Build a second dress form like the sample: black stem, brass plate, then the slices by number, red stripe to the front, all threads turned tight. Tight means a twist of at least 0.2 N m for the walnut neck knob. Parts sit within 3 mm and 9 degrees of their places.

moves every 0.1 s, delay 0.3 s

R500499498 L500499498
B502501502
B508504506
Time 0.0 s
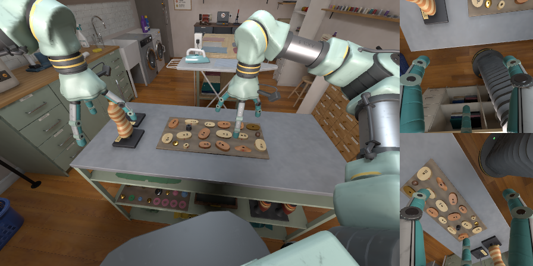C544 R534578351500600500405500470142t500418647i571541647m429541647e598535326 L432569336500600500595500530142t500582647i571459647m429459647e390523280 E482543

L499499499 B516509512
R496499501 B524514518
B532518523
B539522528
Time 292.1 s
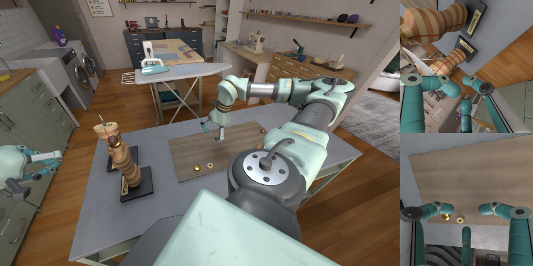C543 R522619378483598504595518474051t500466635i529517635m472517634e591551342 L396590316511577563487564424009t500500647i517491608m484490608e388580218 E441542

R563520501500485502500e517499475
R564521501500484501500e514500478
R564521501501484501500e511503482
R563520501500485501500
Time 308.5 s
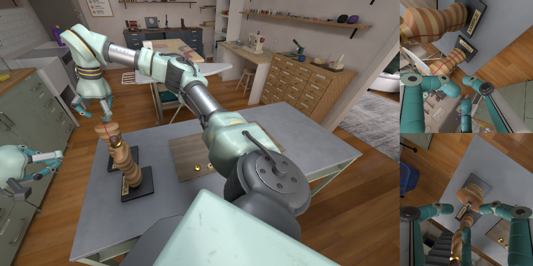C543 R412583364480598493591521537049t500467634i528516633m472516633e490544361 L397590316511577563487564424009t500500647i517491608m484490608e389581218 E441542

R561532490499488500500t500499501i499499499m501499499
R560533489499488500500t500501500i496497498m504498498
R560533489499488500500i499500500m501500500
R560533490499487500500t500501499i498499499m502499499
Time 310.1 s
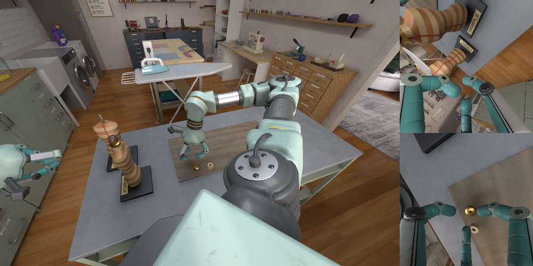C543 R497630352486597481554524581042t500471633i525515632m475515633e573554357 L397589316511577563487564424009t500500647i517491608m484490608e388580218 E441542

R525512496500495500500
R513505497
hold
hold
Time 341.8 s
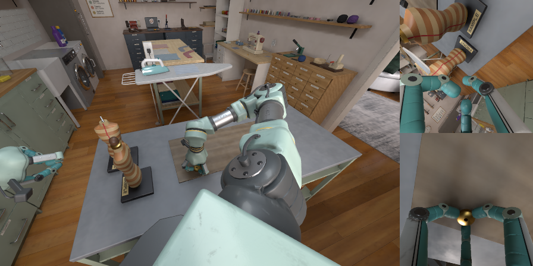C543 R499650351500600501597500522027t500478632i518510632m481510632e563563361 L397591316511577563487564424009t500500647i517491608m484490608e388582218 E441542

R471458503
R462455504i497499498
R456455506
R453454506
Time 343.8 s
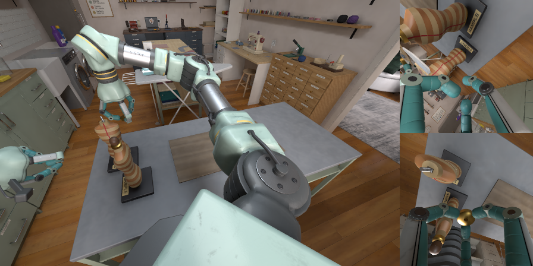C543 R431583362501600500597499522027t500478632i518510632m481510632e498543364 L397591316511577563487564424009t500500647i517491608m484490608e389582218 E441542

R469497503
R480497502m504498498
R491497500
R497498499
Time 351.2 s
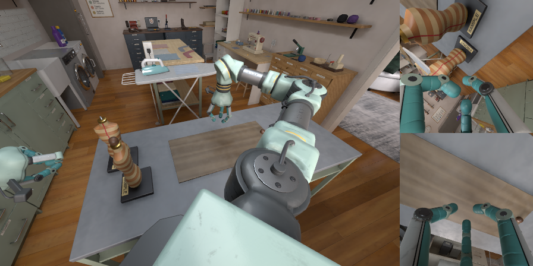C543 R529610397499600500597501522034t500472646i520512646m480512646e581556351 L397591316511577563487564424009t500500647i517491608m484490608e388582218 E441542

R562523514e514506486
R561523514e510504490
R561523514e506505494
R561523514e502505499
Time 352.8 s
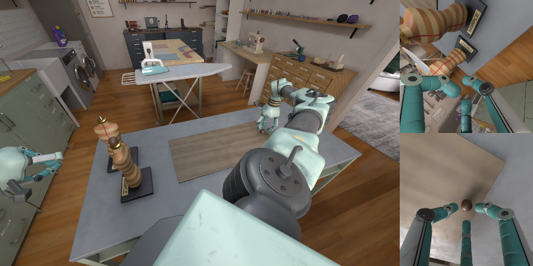C543 R596637414500600500597500522037t500474647i523513647m477513647e588563345 L396591316511577563487564424009t500500647i517491608m484490608e388582218 E441542

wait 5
R499497498
hold
hold
hold
R500503498
R500508498
R500515499
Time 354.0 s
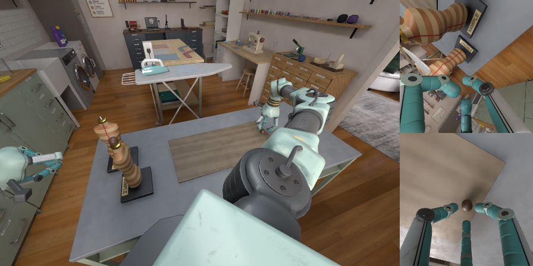C543 R595637414500600500597500522037t500474647i523513647m477513647e588563344 L396591316511577563487564424009t500500647i517491608m484490608e388582218 E441542

R500519499
R500517499
R500511498500500499500t500505500i497498500m504497500
R500505497t500513500i490494500m511494500
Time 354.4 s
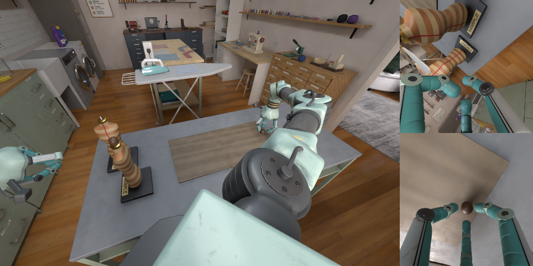C543 R595642414500600500597500522037t500474647i523513647m477513647e587565346 L396591316511577563487564424009t500500647i517491608m484490608e388582218 E441542

Ri490494500m511494500
Rt500506500i491495500m506497500
R500499498t500503498i497498498m504497497
Rt500507496i491495495m510494494
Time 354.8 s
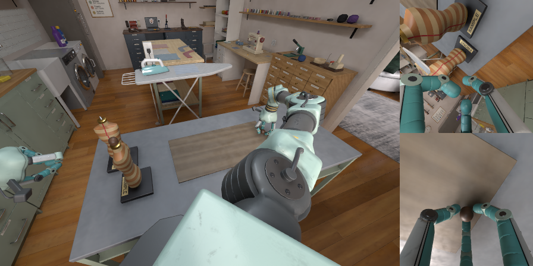C543 R595645414501600500597500522024t500481647i518511647m483510647e586566346 L396591316511577563487564424009t500500647i517491608m484490608e388582218 E441542

R500499498t500511494i486493492m515491491
Rt500510495i488494493m513492493
Rm514492493
Ri488494494
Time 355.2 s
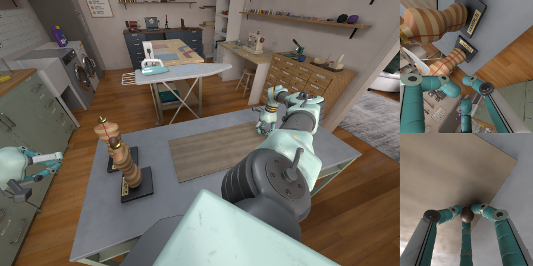C543 R595646414501600500597500522021t500483647i517509647m484509647e585566347 L396591316511577563487564424009t500500647i517491608m484490608e388582218 E441542

hold
hold
hold
R500496498
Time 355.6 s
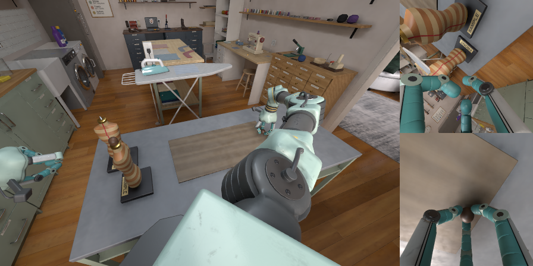C543 R595646414501600500597500522020t500483646i517509646m484509647e586566347 L396591316511577563487564424009t500500647i517491608m484490608e388582218 E441542

R500494498
R499488497
R495481496500499501500
R486475494500496501500
R476471491500492500500
R462470488500488500500e513491488
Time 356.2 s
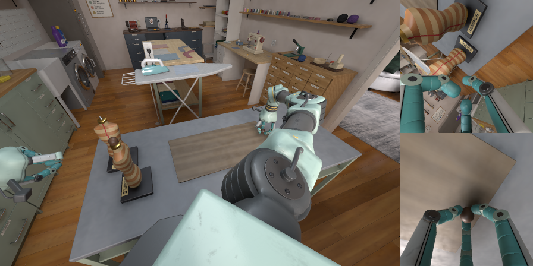C543 R595644414501600500597499522020t500483646i517509646m484509647e586565346 L396591316511577563487564424009t500500647i517491608m484490608e388582218 E441542

R451471485500485500500
R442473484500483500500t500510495i486494493m515491491
R439475483500482500500m515490491
R437476482500482500500
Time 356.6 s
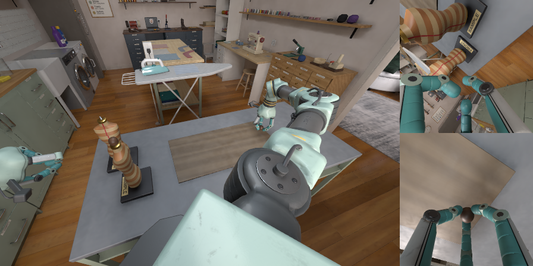C543 R588636412500600500595500530020t500483646i517509646m484510647e591561342 L396591316511577563487564424009t500500647i517491608m484490608e388582218 E441542

R437476482499481501500m515491492e492494508
R437475482499481501500e488496512
R437475483499481501500e484497516
R438475482500481500500e481497518
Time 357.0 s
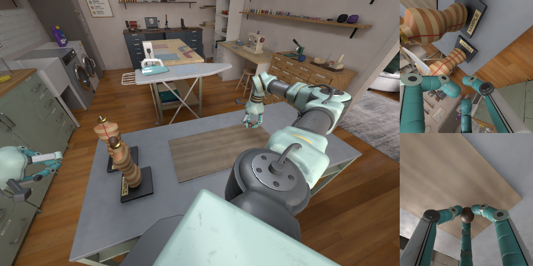C543 R568627407501600500587499549020t500483646i516509646m484509647e593558341 L396591316511577563487564424009t500500647i517491608m484490608e388581218 E441542

R437476482500481500500
R438475482500481500500
R437475482500482501500
R438475482500482500500
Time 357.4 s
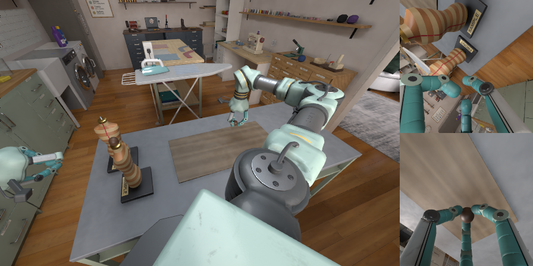C543 R543618400501600500571500570020t500483646i516509646m484509647e587557346 L396591316511577563487564424009t500500647i517491608m484490608e388582218 E441542

R438475482500481500500
R438475482499481500500
R438476483499481501500
R437476482499481501500
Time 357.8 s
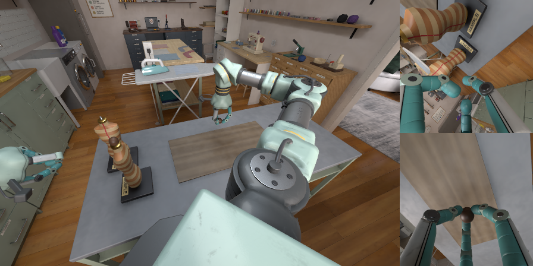C543 R524611395500600500556499583020t500483646i516509646m484509647e580555352 L396591316511577563487564424009t500500647i517491608m484490608e388582218 E441542

R438475482500481500500
R438475482500481500500
R438475482500482500500e442488517
R437475482500482501500
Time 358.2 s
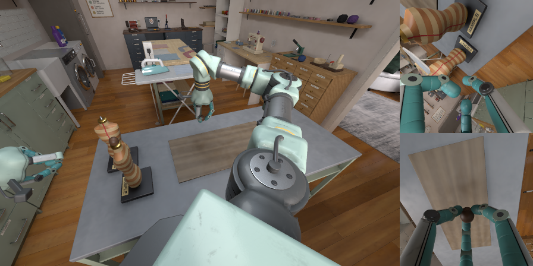C543 R499602389500600499533501594020t500483646i516509646m484509647e561554363 L397591316511577563487564424009t500500647i517491608m484490608e388582218 E441542

R437474482500481501500
R438475482500481501500
R438475482500481500500
R438476483501482500500
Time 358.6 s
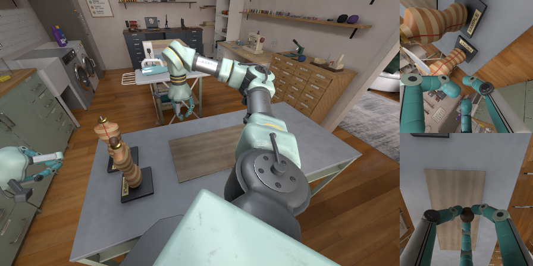C543 R480595384500600499514500599020t500483646i516509646m484509647e547551367 L397591316511577563487564424009t500500647i517491608m484490608e388582218 E441542

R438475482501482500500i486495493
R439476482500482501500
R439477482500483501500
R440480483500486501500
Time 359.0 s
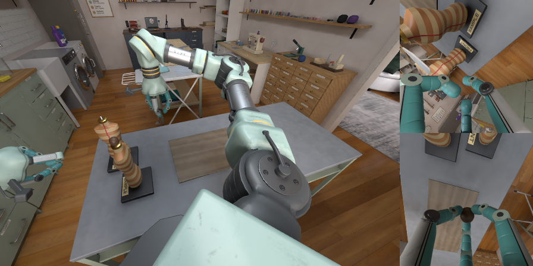C543 R455586378500600500488500599020t500483646i516509646m484509647e520543368 L397591316511577563487564424009t500500647i517491608m484490608e388582218 E441542

R442484483501490500500
R444489483501494500500
R446492484
R451495485
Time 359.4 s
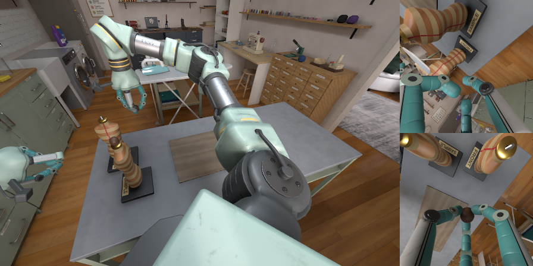C543 R436579373500600499471501596020t500483646i516510646m484509647e505537365 L397591316511577563487564424009t500500647i517491608m484490608e389582218 E441542

R458496487
R469497490
R480497493
R490498495
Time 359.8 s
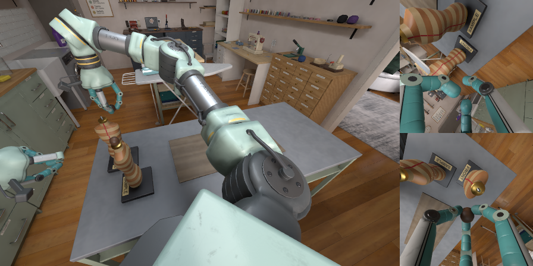C543 R417576368501600500466501594020t500483646i516510646m484509647e485533356 L397591316511577563487564424009t500500647i517491608m484490608e389582218 E441542

R497498497
Rt500510496m516492491
hold
hold
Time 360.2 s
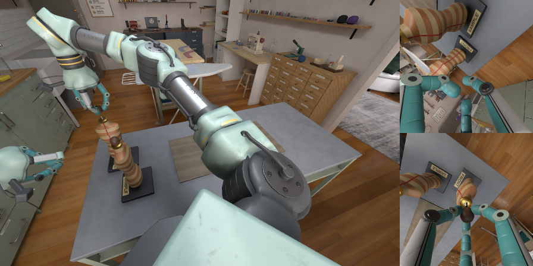C543 R408576366501600500466500594020t500483646i516510646m484509647e476532350 L397591316511577563487564424009t500500647i517491608m484490608e389582218 E441542

hold
hold
hold
hold
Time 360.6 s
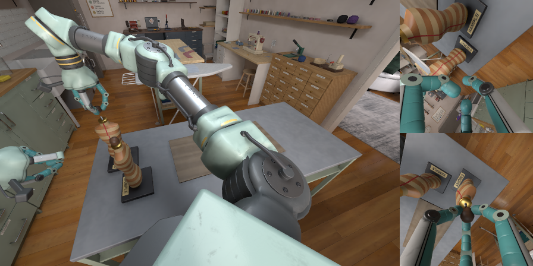C543 R408576366500600500466500594020t500484646i516510646m484509647e475532350 L397591316511577563487564424009t500500647i517491608m484490608e389582218 E441542

hold
hold
R502499498
hold
hold
R502499498
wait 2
R501501497
R501503496
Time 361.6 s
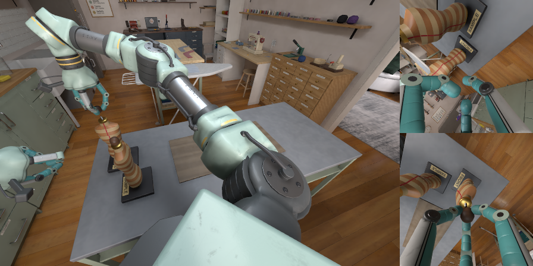C543 R408576366500600500466500594020t500484646i516510646m484509647e476532350 L397591316511577563487564424009t500500647i517491608m484490608e389582218 E441542

R501507496e496511500
R502509496
R502511497
R502511497
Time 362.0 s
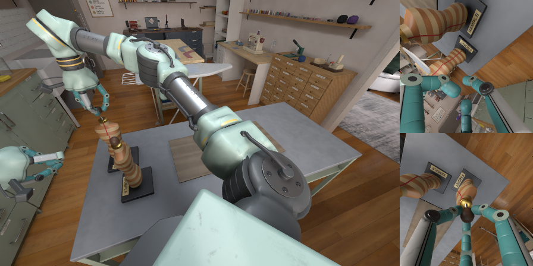C543 R408577366500600500466500594020t500484646i516510646m484509647e476533351 L397591316511577563487564424009t500500647i517491608m484490608e389582218 E441542

R501508498
R501506498
hold
hold
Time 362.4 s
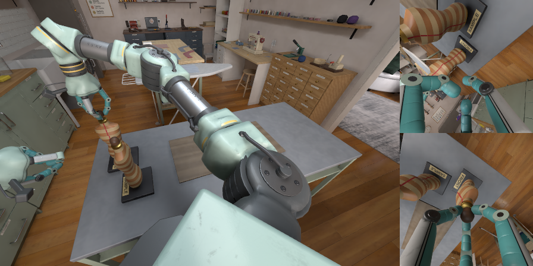C543 R408581365500600500466500594020t500484646i516510646m484509647e477536352 L397591316511577563487564424009t500500647i517491608m484490608e389582218 E441542

hold
R501499498500511500500
R500499498500524500500
R500499498500542500500
R500499498500554501500
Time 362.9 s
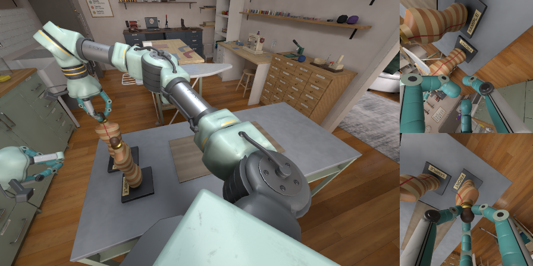C543 R408582365500600500466500594020t500484646i516510646m484509647e477538352 L397591316511577563487564424009t500500647i517491608m484490608e389582218 E441542

R500499498500563501500
R500499499500566500500
R499499499500567500500
R499499499500567500500
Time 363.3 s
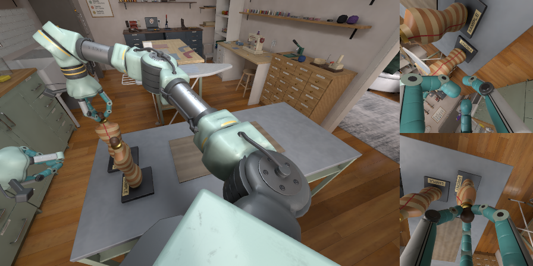C543 R408582365500600500506500600020t500484646i516510646m484510647e476538352 L397591316511577563487564424009t500500647i517491608m484490608e389582218 E441542

R500499499501567500500
R500499500500567500500e494500496
R500499500500566500500
R501499500500566500500e496497496
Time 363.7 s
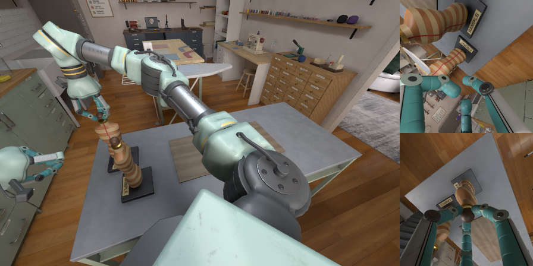C543 R407582365500600499582501557020t500484646i516510646m484510647e475541352 L397591316511577563487564424009t500500647i517491608m484490608e389582218 E441542

R502499500500567500500
R502499500500567500500e496499497
R502499499500567500500
R502499499500567500500e496500498
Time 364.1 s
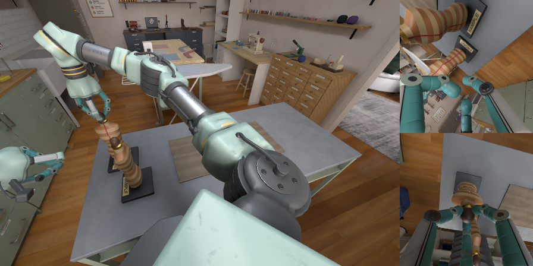C543 R407583366500600499600500491020t500484646i516510646m484511647e475541352 L397591316511577563487564424009t500500647i517491608m484490608e389582218 E441542

R502499499500567500500t499508496m516490491
R502499499500567500500e496501497
R502499498500567500500
R502499498500567499500e495499496
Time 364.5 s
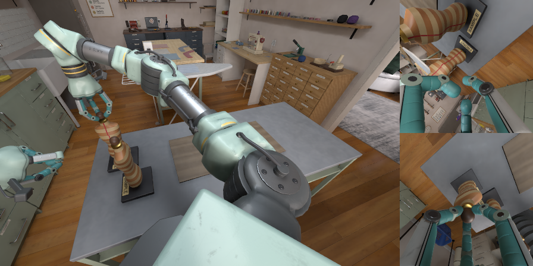C543 R408582366500600500563500422020t500484646i517510646m484510646e475540352 L397591316511577563487564424009t500500647i517491608m484490608e389581218 E441542

R502499498500567499500
R502499498500566500500e497499498
R502499497500566500500
R502499497500567500500e497500498
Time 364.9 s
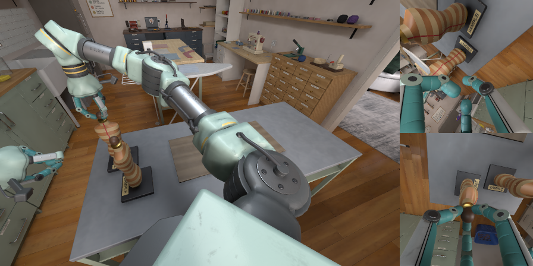C543 R408582366500600500487500401020t500484646i517510646m484510646e476540352 L397591316511577563487564424009t500500647i517491608m484490608e389581218 E441542

R502499497500567500500
R502499497500567500500e497500498
R501500497500567500500
R501499497500565500500e495500496
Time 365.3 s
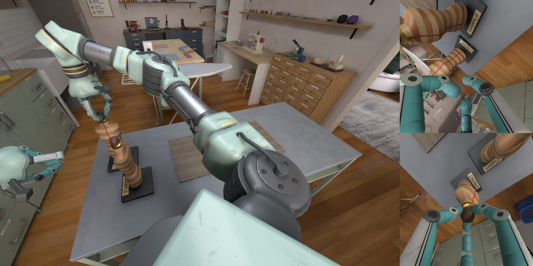C543 R408582366500600500414500449020t500484646i517510646m484510646e476541353 L397591316511577563487564424009t500500647i517491608m484490608e389581218 E441542

R501499497500556500500
R501499497500543500500i485496494m515490492
R501499497500526500500
hold
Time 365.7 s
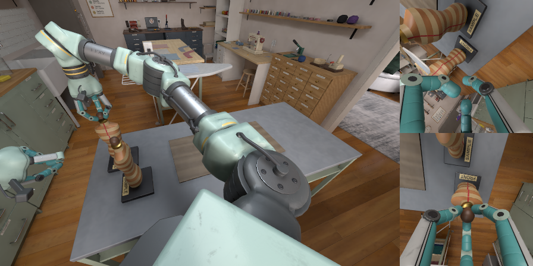C543 R408582366500600500401500516020t500484646i517510646m484510646e476541353 L397591316511577563487564424009t500500647i517491608m484490608e389582218 E441542

R501499498
hold
hold
R501499498500499500500t499507497i489497495m512492494
